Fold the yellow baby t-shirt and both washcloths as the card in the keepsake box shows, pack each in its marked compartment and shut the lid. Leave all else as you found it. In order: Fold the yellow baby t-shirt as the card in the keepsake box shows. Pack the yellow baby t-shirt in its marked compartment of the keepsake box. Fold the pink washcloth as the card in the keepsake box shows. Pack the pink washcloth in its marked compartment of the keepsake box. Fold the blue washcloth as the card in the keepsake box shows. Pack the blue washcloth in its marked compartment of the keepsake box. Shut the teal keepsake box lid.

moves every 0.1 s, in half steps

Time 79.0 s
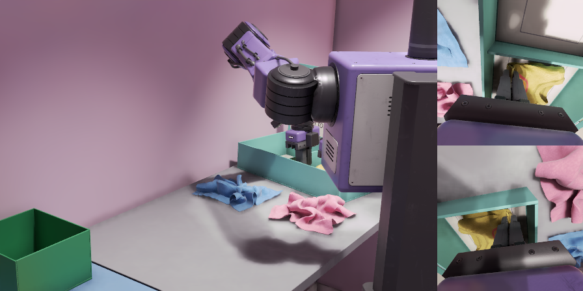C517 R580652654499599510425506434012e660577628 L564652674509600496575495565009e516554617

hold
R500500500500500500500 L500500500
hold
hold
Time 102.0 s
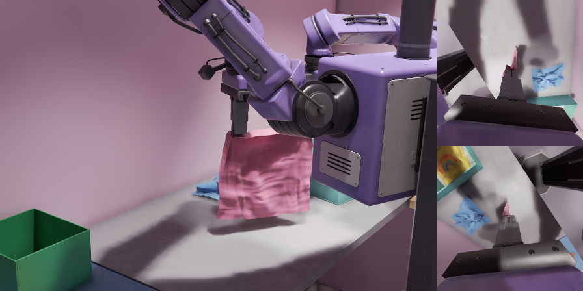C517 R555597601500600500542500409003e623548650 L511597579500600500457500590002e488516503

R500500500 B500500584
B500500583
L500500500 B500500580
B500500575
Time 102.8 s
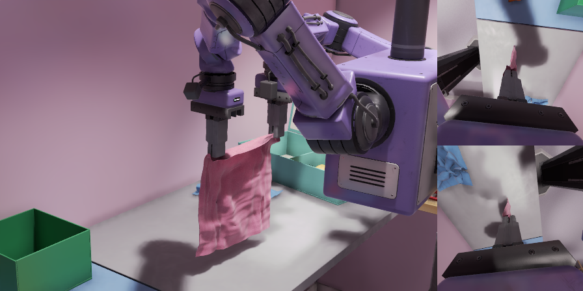C517 R533597578500600500575500434003e573548650 L500597541500600500425500566002e511516460

L501500502 B500500540
B500500531
B500500521
R501500504 B500500512
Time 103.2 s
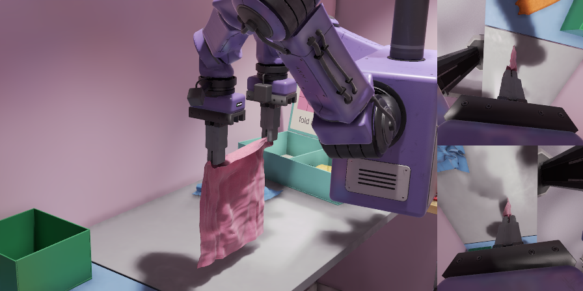C517 R528597570500600500582500443003e562548647 L500597529500600500418500557002e519516452

L501500504
hold
hold
hold
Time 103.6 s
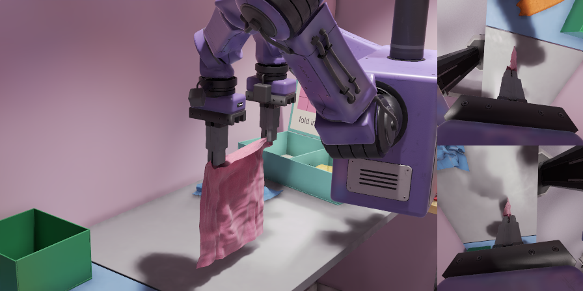C517 R528597570500600500582500443003e561548647 L500597529500600500417500556002e519515452

hold
hold
hold
hold
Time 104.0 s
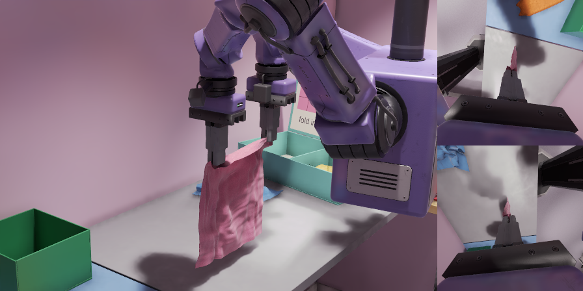C517 R528597570500600500582500443003e561548647 L500597529500600500417500556002e519515452

hold
hold
hold
hold
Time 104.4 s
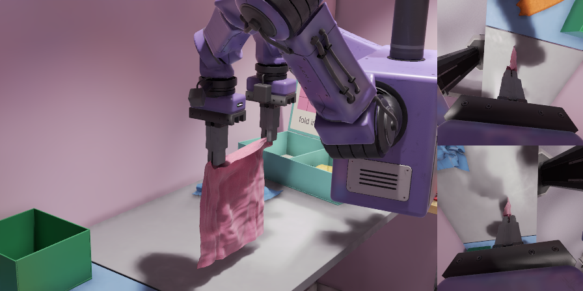C517 R528597570500600500582500443003e561548647 L500597529500600500417500556002e519515452

hold
hold
hold
hold
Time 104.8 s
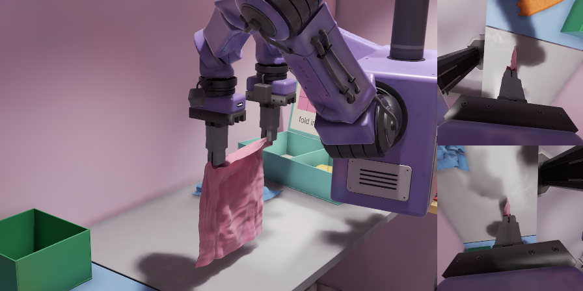C517 R528597570500600500582500443003e561548647 L500597529500600500417500556002e519515452

R509500516 L509500516e489500512
R521502533 L519502534e475500527
R531504557 L529504558e460502546
R536508572 L534508573e450504560
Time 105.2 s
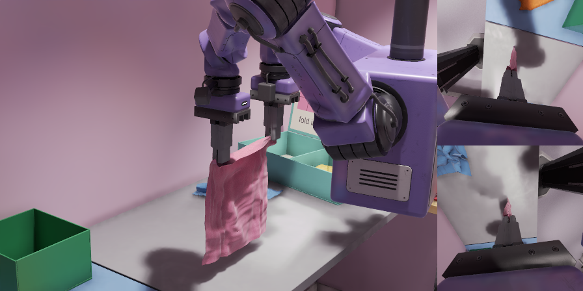C517 R531598575500600500582500443003e565549651 L503598535500600500417500556002e516515455

R532512578 L529512577e451506568
R523516572 L521516573e458500572
R511522561499500496500 L510522562499500498500
R501528550498500492500 L500528552498500492500
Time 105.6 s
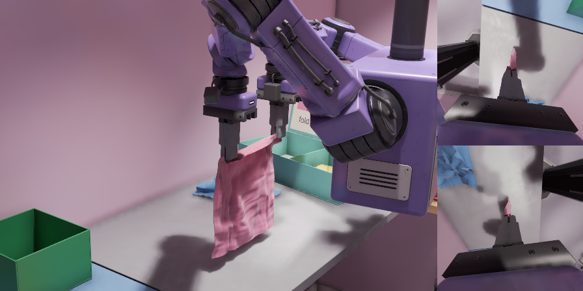C517 R535600587501600499582499443003e575553659 L507600546501600499418501557002e509515467

R491540545494500487500 L488542546494500487500
R480552542490500482500 L480554542490500482500
R471558539488500481500e507554510 L471560539488500483500e464524579
R463560535488500483500e500552506 L463560535489500485500
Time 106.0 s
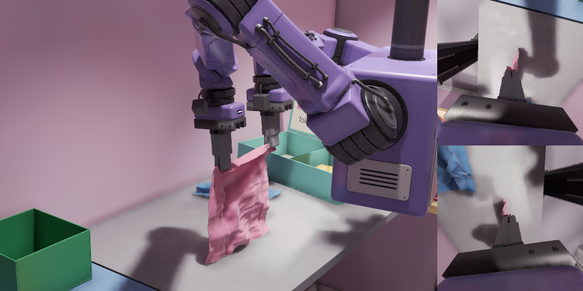C517 R531609594510599493582488444003e579559662 L503609553510599493418512556002e502518480

R460556534489500487500e494548500 L458556532491500486500
R458554532493500490500e491542499 L457552531492500488500
R455552531493500490500 L455550531493500490500
R454552532493500492500 L454550532493500492500
